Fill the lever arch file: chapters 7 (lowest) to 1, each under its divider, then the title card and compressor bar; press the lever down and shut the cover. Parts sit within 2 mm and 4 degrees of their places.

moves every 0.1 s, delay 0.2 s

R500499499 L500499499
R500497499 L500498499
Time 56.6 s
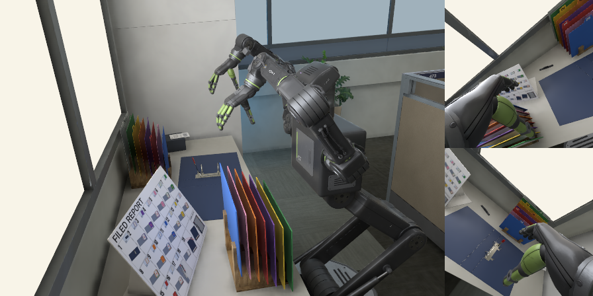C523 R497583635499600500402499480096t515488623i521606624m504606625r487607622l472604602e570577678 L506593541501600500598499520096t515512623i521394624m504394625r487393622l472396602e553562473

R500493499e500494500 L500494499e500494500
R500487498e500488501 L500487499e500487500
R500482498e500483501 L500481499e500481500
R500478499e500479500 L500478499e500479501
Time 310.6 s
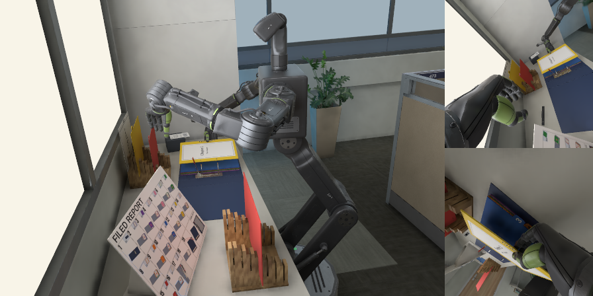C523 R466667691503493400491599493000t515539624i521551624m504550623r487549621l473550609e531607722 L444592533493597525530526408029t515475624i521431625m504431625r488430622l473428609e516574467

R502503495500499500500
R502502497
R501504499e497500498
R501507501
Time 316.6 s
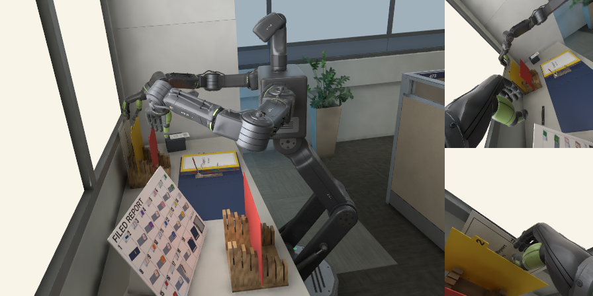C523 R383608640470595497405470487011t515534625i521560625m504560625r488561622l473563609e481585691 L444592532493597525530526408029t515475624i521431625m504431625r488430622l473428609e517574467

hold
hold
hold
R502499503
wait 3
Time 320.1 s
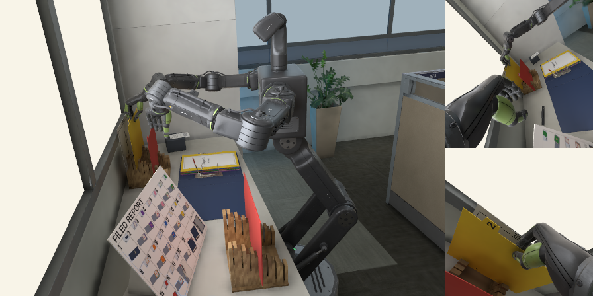C523 R385603642481598497404480482000t515540623i520550624m506550623r488548621l473550608e479580689 L444592533493597525530526408029t515475624i521431625m504431625r488430622l473428609e517574467

R508439506499502492500
R509437506498504494500
R510443506498506495500m500493496l500499500
R509451506498505496500
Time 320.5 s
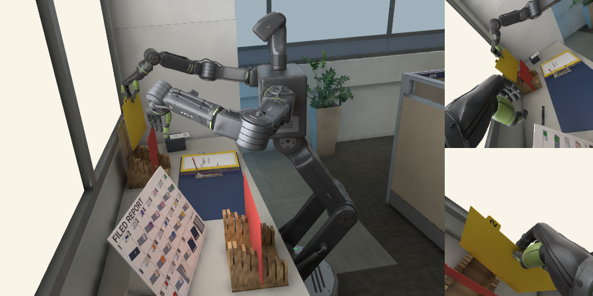C523 R387581643492600496402491483000t516540623i520551624m505549623r488547620l473550609e477564681 L444592532493597525530526408029t515475624i521431625m504431625r488430622l473428609e517574467

R507465505498504498500
R504477504499503499500
R503488503
hold
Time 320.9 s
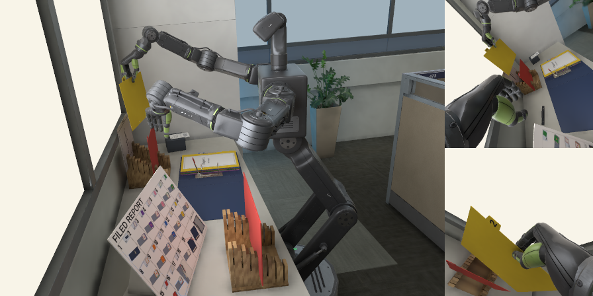C523 R391562645496600493401496490000t516540623i520551624m504549623r488547620l473549609e477554675 L444592532493597525530526408029t515475624i521431625m504431625r488430622l473428609e517574467

Rt504534480i499479488m501494497r500498499l500499500
hold
hold
R506503504499502498500
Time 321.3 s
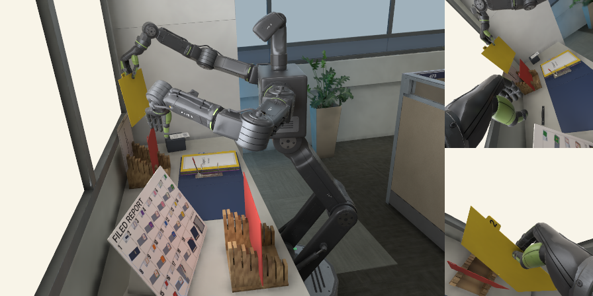C523 R391561645496600493401496491000t516540623i521551624m505549623r488547620l473549609e478553675 L444592532493597525530526408029t515475624i521431625m504431625r488430622l473428609e517574467

R511508508497504496500
R518515513495506493500
R525521517494508490500e508513526
R533527522492511487500
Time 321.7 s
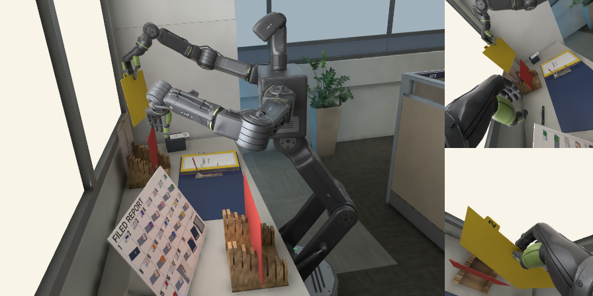C523 R395565647502599489400501496000t516540623i521551624m506549623r487547620l473548609e479556680 L444592532493597525530526408029t515475624i521431625m504431625r488430622l473428609e517574467

R539532526490514484500
R542534528489515482500t502534481m499493497r501497499l500501500
R543536528488515482500
R544537528488515482500
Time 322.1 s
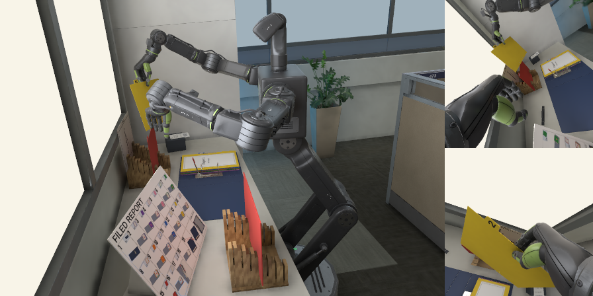C523 R409577655516596476403520511000t516540623i521551624m506549623r487547620l473548609e485565696 L444592533493597525530526408029t515475624i521431625m504431625r488430622l473428609e517574467

R544537528489515482500e528525534
R543538529489514482500e532523533
R543538528488515482500e534520530
R540539528488515482500
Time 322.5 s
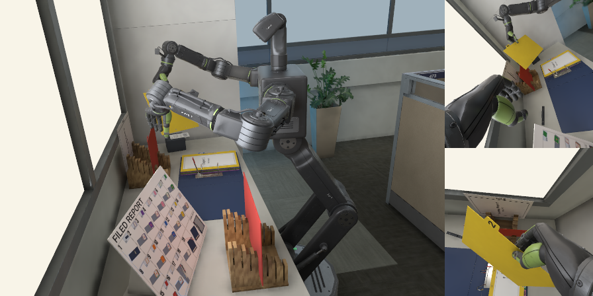C523 R428593666532583455415546526000t516540623i521551624m504549624r488547621l473549609e498577711 L444592533493597525530526408029t515475624i521431625m504431625r488430622l473428609e516574467

R537543527487515483500
R533545526486516485500
R529547525487517486500
R526548524487517487500
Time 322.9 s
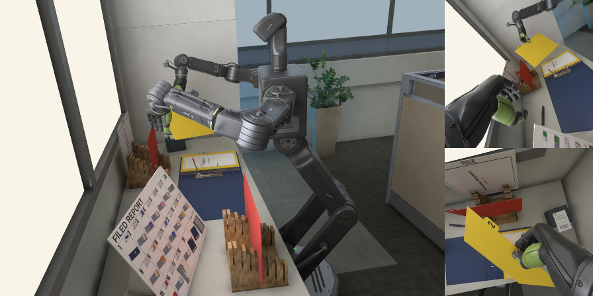C523 R445610676537564433437571532000t516540623i521550624m504549624r488547621l473549609e516585722 L444592533493597525530526408029t515475624i521431625m504431625r488430622l473428609e516574467

R524550523486517488500
R523551523485518488500
R523551523486518488500
R522550521487517489500
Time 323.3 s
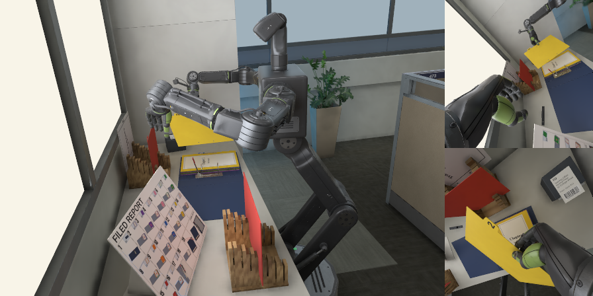C523 R456634687525537411463589527000t516540623i521550624m504549624r488547621l473549609e530589727 L444592533493597525530526408029t515475624i521431625m504431625r488430622l473428609e516574467

R521547517488515490500
R518543512490512491500
R513538506493509493500e497509498
R509530500496506496500e495509498
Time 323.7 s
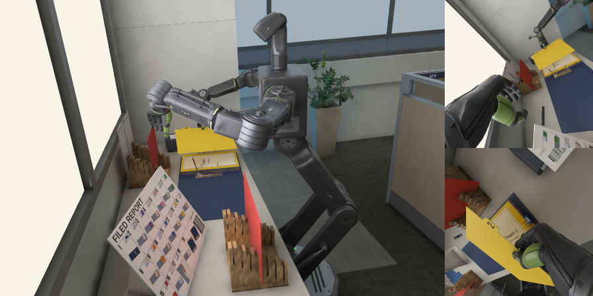C523 R463652693510519402480597517000t516540623i521550624m504549623r488547621l473549609e535593727 L444592533493597525530526408029t515475624i521431625m504431625r488430622l473428609e516574467

R505521496
R503514495500501499500
R502508496
R501503498500500500500
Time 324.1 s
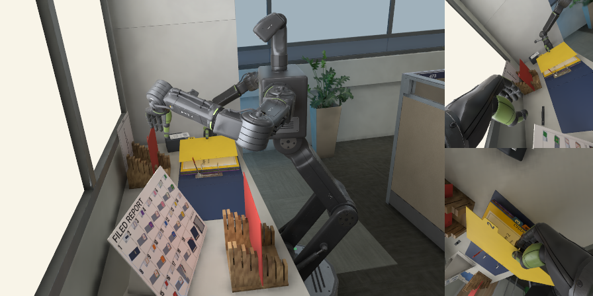C523 R466664693503513401486598512000t516540623i521550624m504549623r488547621l473549609e534596727 L444592533493597525530526408029t515475624i521431625m504431625r488430622l473428609e516574467

Rt501534481i498479488m501493496l500499500
hold
hold
hold
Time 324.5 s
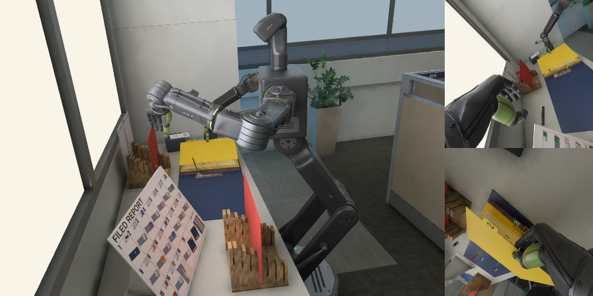C523 R466666693503513401487598512000t516540623i521550624m504549623r488547621l473549609e534597726 L444592533493597525530526408029t515475624i521431625m504431625r488430622l473428609e516574467

hold
R501498498
hold
hold
hold
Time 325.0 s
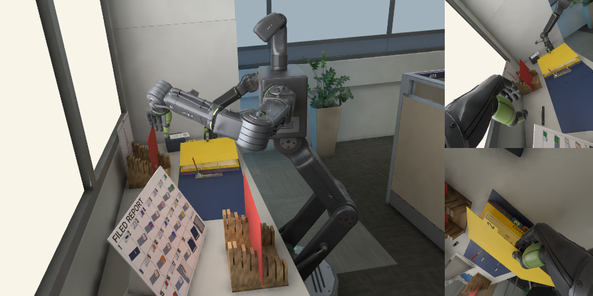C523 R466665692503513401486598512000t516540623i520550624m504549623r488547621l473549609e534597726 L444592533493597525530526408029t515475624i521431625m504431625r488430622l473428609e516574467

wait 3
R501504495498500502500
R502509491496500503500
R503508491496500502500
R502505495
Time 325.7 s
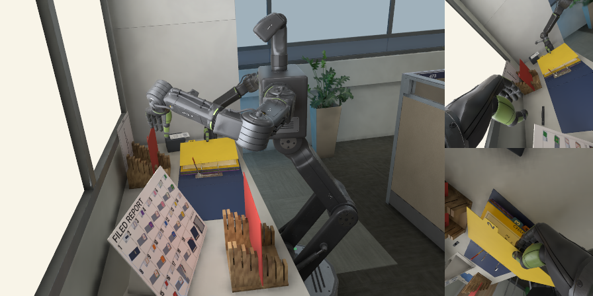C523 R466667690503510401484598510000t516540623i520550624m504549623r488547621l473549609e533598726 L444592533493597525530526408029t515475624i521431625m504431625r488430622l473428609e516574467

R501506498499500501500
R501508500
R501508501
R501508501501500500500
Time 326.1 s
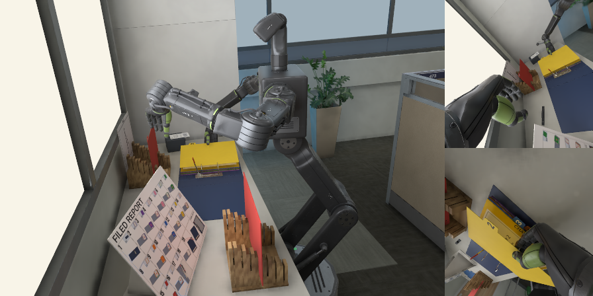C523 R466670689503508400483598508000t516540623i520550624m504549623r488547621l473549609e533601725 L444592533493597525530526408029t515475624i521431625m504431625r488430622l473428609e516574467

R501504500505500500500
R500501500510500501500t500534481i498478487l500501500
R500499500516500501500
R501501500520501501500
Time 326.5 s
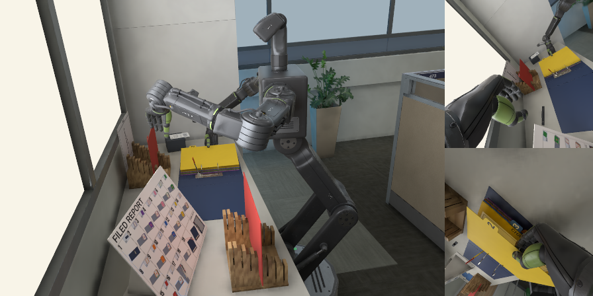C523 R466673689503513401483598512000t516540623i520550624m504549623r488547621l473549609e533600725 L444592533493597525530526408029t515475624i521431625m504431625r488430622l473428609e516574467

R501501499522501501500
R501502498521500501500
R500502498518500501500
R500502499514500501500m501492495l500498499
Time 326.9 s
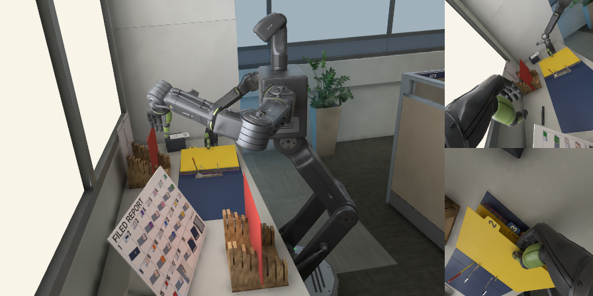C523 R466676690502545410482588544000t515540623i521551624m504549624r488548621l473550609e536594727 L444592533493597525530526408029t515475624i521431625m504431625r488430622l473428609e516574467

R501501499508500501500
R501500499
Rt500533482l502497499
hold
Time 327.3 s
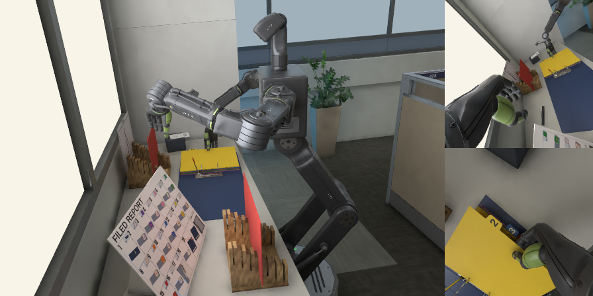C523 R466677690501555417481582554000t515540623i521551624m504549624r488548621l472551609e536592728 L444592533493597525530526408029t515475624i521431625m504431625r488430622l473428609e516574467

hold
R502499500
R503499500501501500500t499526488i498482491m500494496l502497499
Rt499509497i499494498m500498499r500499499l501499500
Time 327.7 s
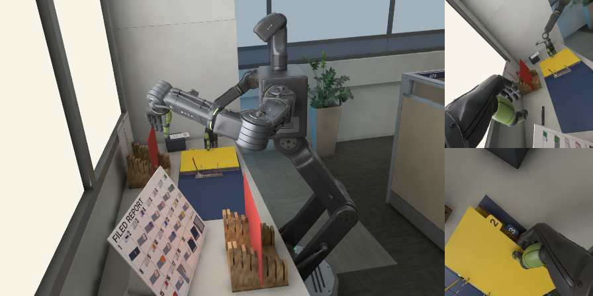C523 R466677689501555417481582554000t516540623i521551624m504549624r488548621l473551610e536592728 L444592533493597525530526408029t515475624i521431625m504431625r488430622l473428609e516574467

Rt500499500i500501500m500501500r500501500l500501500
Rt500497500i501503500m500503500r500503500l500502500
Rt500495500i501504500m500505500r500505500l500503500
Rt499494500i500506500m500509500r500510500l500512499
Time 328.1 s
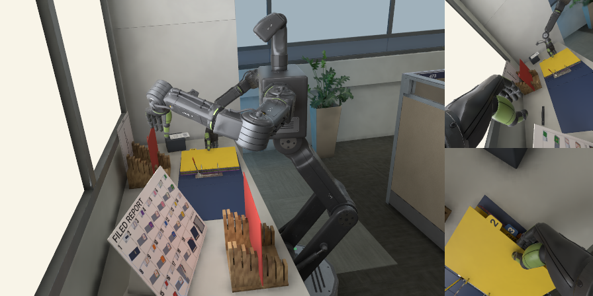C523 R466677690501556417482582555001t516537624i522554625m504551624r488550622l473553610e537592728 L444592533493597525530526408029t515475624i521431625m504431625r488430622l473428609e516574467

R501499500i500506500m500511501r500509500l500509499
Rt500499500m500512502r500507500l500508499
R501499504t500501501i500502501m500512504l500502500
R500495520502500500500m500512505
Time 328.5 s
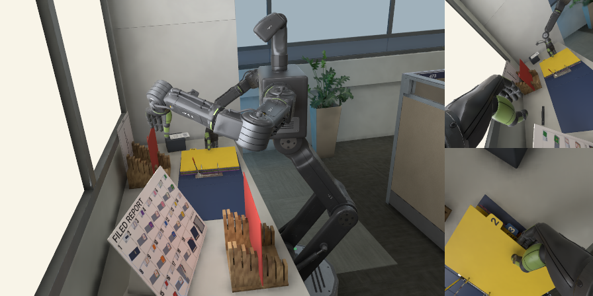C523 R466676689501556417482582555010t515533624i522560625m504556622r487560621l473563609e537592728 L444592533492597525530526408029t515475624i521431625m504431625r488430622l473428609e516574467

R499488534504500500500m500511504
R498477525505499501500i499499500m500501501
R497469505505497502500m500495499
R492464485506493504500m500494499
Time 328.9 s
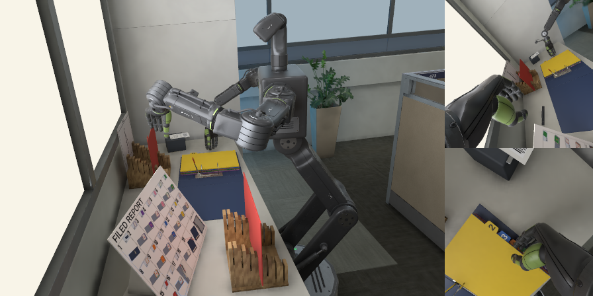C523 R466672699501560420482579559015t515534625i521561626m504567627r487561622l473563609e539589729 L444592533493597525530526408029t515475624i521431625m504431625r488430622l473428609e516574467

R486463472507489506500m500495499
R480465460508484508500
R477468452508481510500
R475470447509479511500e468507492
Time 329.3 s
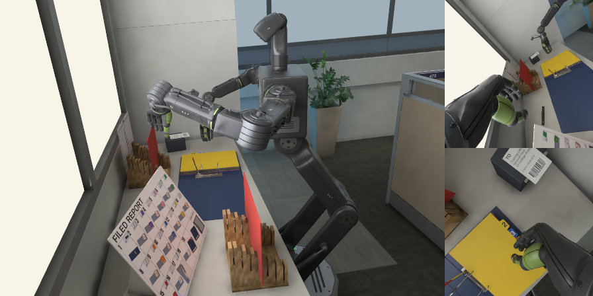C523 R460657689508569428466570563012t515534625i521560626m504560626r487561622l473563609e537587729 L444592533493597525530526408029t515475624i521431625m504431625r488430622l473428609e516574467

R475470445509479512500
R475470445509479513500
R475472445510480513500
R474472445510481514500
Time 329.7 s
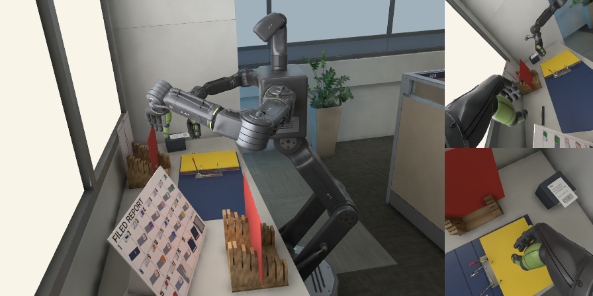C523 R449645667515580442436553556011t515534625i521560626m504560625r487561622l473563609e522591724 L444592533493597525530526408029t515475624i521431625m504431625r488430622l473428609e516574467

R473473446510481515500
R473473447510481516500
R474473446509481516500e458496467
R474474446509482516500e460493464
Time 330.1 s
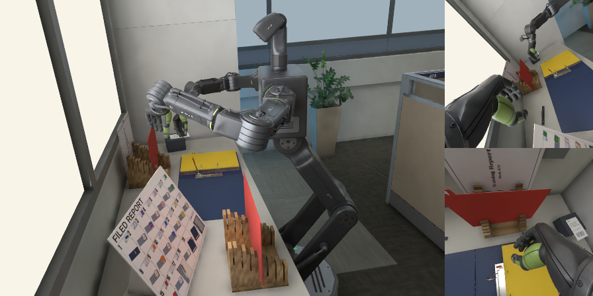C523 R437634644511591460413528541011t515534625i521560626m504560625r487561622l473563609e502593713 L444592533493597525530526408029t515475624i521431625m504431625r488430622l473428609e516574467

R474474447510482517500e463491462
R475475448510482517500e467490461
R477475449510482517500
R478477452510482517500
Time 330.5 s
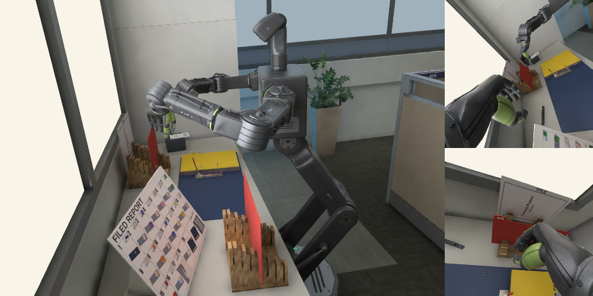C523 R424623622497597476401501517011t515534625i521560626m504560625r487561622l473563609e485589697 L444592532493597525530526408029t515475624i521431625m504431625r488430622l473428609e516574467

R480478455510483516500
R484482462510485515500
R487485469509487513500e489488475
R491489479506491509500
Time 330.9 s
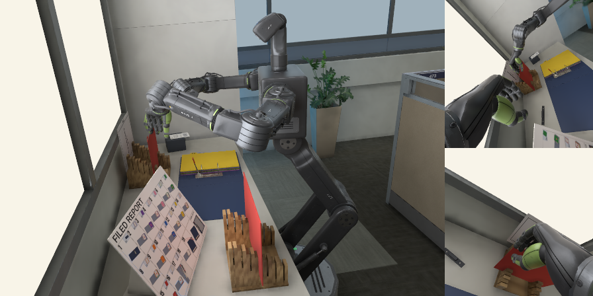C523 R413613601477597491404476487011t515534625i521560626m504560625r487561622l473563609e476585681 L444592532493597525530526408029t515475624i521431625m504431625r488430622l473428609e516574467

R495493488503494506500
R498497495
hold
hold
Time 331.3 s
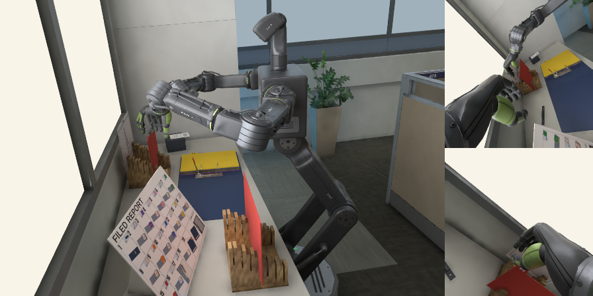C523 R410611596471595494407470479011t515534625i521560626m504560625r487561622l473563609e474582676 L444592532493597525530526408029t515475624i521431625m504431625r488430622l473428609e516574467

hold
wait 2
R502499503
hold
R501499502
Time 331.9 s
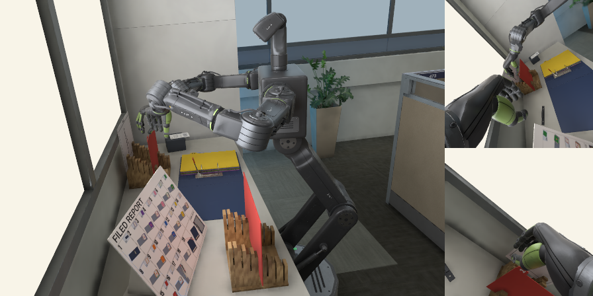C523 R411611596471595493407470479011t515534625i521560626m504560625r487561622l473563609e474582676 L444592532493597525530526408029t515475624i521431625m504431625r488430622l473428609e516574467

hold
hold
hold
B498503500
B494507499
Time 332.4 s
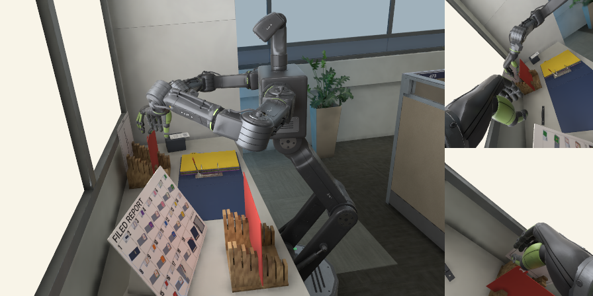C523 R410611596471595493407470479011t515534625i521560626m504560625r487561622l473563609e474582676 L444592532493597525530526408029t515475624i521431625m504431625r488430622l473428609e516574467

B489512498
B485517498
B481523498
B477528497
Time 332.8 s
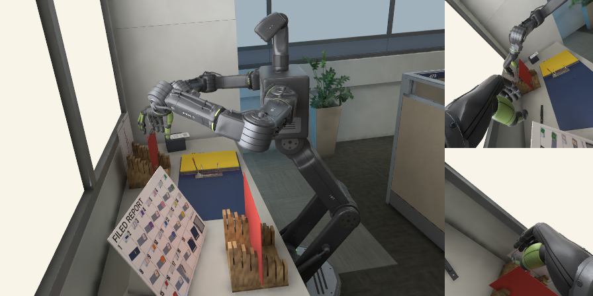C523 R415611591471595493407470480011t515534625i521560626m504560625r487561622l473563609e478582672 L449592527493597525529526408029t515475624i521431625m504431625r488430622l473428609e520574462

B473532496
B470536495
B466540495
B463543495
